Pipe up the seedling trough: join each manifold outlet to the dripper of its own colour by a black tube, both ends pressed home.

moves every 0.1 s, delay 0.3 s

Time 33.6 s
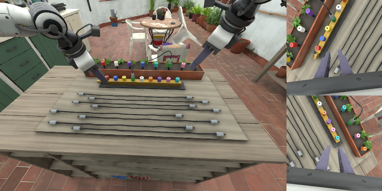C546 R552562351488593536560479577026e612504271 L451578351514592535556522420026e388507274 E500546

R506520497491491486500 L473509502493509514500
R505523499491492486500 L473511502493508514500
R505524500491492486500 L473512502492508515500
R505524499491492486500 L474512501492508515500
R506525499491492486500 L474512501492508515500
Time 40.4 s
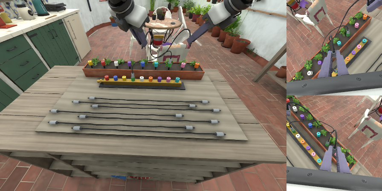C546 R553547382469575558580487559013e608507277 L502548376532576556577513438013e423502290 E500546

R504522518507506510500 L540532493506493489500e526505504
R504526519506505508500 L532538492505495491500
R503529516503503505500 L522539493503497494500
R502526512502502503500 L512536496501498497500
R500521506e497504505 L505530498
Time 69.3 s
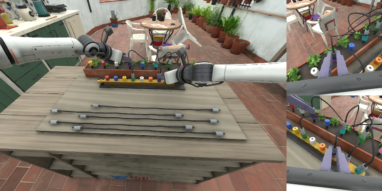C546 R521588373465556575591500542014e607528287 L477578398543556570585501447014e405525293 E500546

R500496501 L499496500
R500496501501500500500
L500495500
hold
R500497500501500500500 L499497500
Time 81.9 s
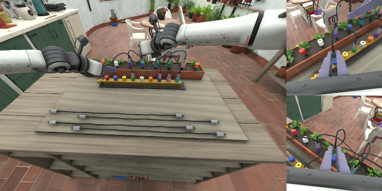C546 R496570396463557573589500545013e575514297 L459580374540558571587500451013e382522274 E500546

R501509500e499501501 L500509500e501503501
R500510499 L500509500e501504502
R500511499499500499500 L499511500499499500500e501504502
R501516499498500499500 L498515499498499500500
R502520499497499498500 L497521499497500501500
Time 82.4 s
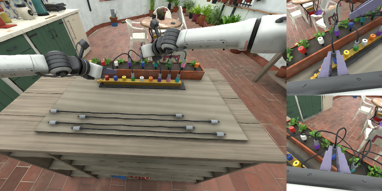C546 R498574396463557573589500545013e576516297 L459584375540557572587500451013e382524274 E500546

R503528499495495497500 L496528498495505502500
R503531499494490497500 L495531497493510503500e508490506
R504531499494489497500 L495532497493511504500e507494506
R503530499494491496500 L496529498493509504500e503505504
R503529499494492496500 L497527497493509504500
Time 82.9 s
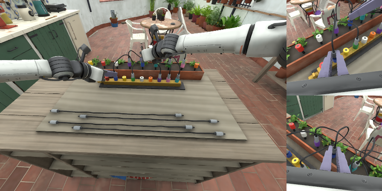C546 R497577397461557572588500548013e576519299 L459587376543556571585500448013e382526276 E500546

R503529499494492496500 L497527497494509504500
R503528499494498496500 L497527497494503503500
R503527499495505495500 L496527498494495504500
R503527499495509495500e485483501 L495527498494491504500e509483506
R504527499494510496500 L495527498493490504500e506493505
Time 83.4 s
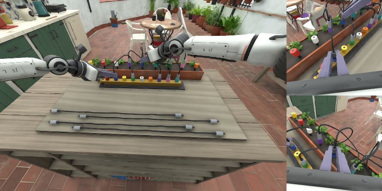C546 R497578397447557563577501564013e581527300 L459588376555557561574500433013e381529276 E500546

R503527499494512496500e485491501 L495527498493488504500e503505504
R503526499494513497500e487499503 L495526498494486503500e501513503
R503519499496510498500e493502502 L496518499496490502500
R502510499497504499500 L497510500497496501500
R501503500498501499500 L499503501499499500500
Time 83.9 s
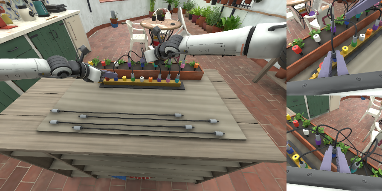C546 R497579398455557569584500554013e575519299 L459588376547557567582500442013e383525277 E500546

R500496500500500500500 L500496501501500500500
R500494500 L500494501
hold
hold
R500494500501500501513 L500494501502500499513
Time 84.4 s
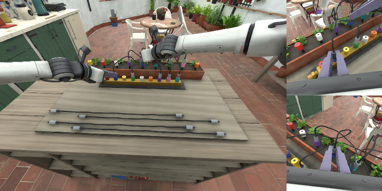C546 R498578396463557573589500545013e575517298 L459588374540557572587500451013e382528274 E500546

hold
hold
R500494500502500500500
hold
hold
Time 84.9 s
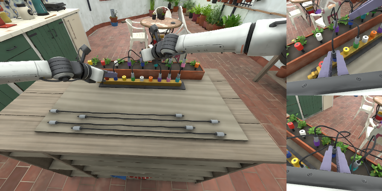C546 R498578396463558572589501545013e575517297 L459588374540557571587500451013e382527274 E500546

R502503498 L499501498
R504497493 L496496493
R507489486 L493490487500500501500
R511483477499500499500 L489486481499500502500e489487483
R515479470498498497500 L487485478498502504500
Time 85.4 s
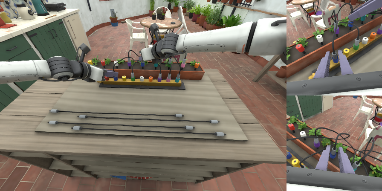C546 R498576396463557573589500545026e576516297 L459586375541556572587500451026e381527274 E500546

R516478466495496493500e519470481 L487487479496504507500
R517480465493494490500e515470480 L486492482493506510500
R517484465491493487500 L485497483492508513500
R517490466490492486500 L483500482492508514500
R514495467490491486500 L479501479492508514500
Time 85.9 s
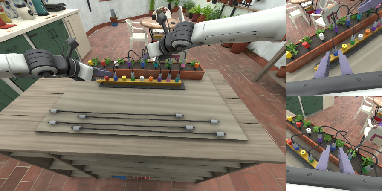C546 R504567383464561571588497548026e586506291 L453579365539560570586504449026e376521265 E500546

R513498469490491486500 L477501476491509514500
R513500471490491486500 L476500475491509515500
R513501472490491486500 L475500476492509515500
R513501472490492486500 L475500476492508515500
R513501472491492486500 L474501475492508514500
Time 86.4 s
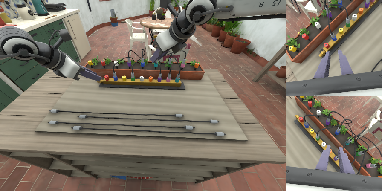C546 R513561365472579554577485562026e592498283 L443578353531579553574515435026e374515260 E500546

R513503473491492486500 L474502475492508514500e497501495
R513506473490492486500 L475503476492508515500e498501497
R513509473490492486500 L475505476492508515500e500498498
R513513473491492486500 L475506476492508515500
R513518472491491486500e490495501 L474508477491508515500
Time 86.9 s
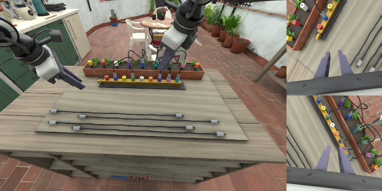C546 R521562349488592536561478576026e590494281 L429578339515592537557522421026e372514256 E500546

R513521472491491486500 L475510480491508514500
R513523473491492486500 L475511484492509514500e500505504
R513525473490493486500 L475512489492509515500e502505508
R513525474490492486500 L476512494492508515500
R514524476491492486500 L477512498492508514500
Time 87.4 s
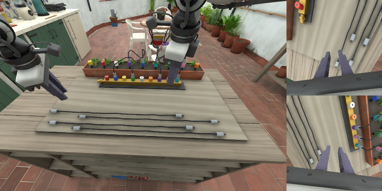C546 R527568336507598521543478587026e585492282 L416582328495597523539523411026e372513254 E500546

R513524480491492486500 L477511500492508514500
R511524485491492487500 L478511500492508515500e508505516
R509523491491492487500 L483511501492508515500
R507520495491492487500 L487510501493508514500
R505517498492492487500 L492508501493508513500
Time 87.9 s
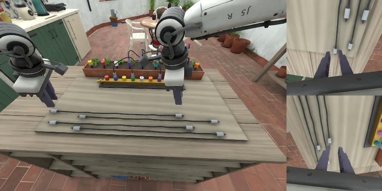C546 R535583321533594506522486596026e577494287 L401589323469595509516515402026e375514260 E500546

R502513500494494489500 L496507500494507511500
R500508500496496493500 L498504500496505508500
R500504500497498497500 L499502499497502505500
R500501500499499499500 L500501500499501502500
R500500500
